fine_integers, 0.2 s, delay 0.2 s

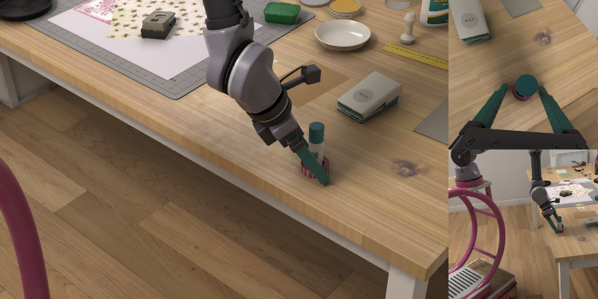R 357 -694 17, 11 -49 -86, -97 -22 0, 68. Camera -574 -547 778, 79 0 -61, -3 -100 -5
35671,-69376,1675,21565,-17148,5791,6788

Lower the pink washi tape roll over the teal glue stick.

35475,-68444,4242,21557,-17150,5808,6788
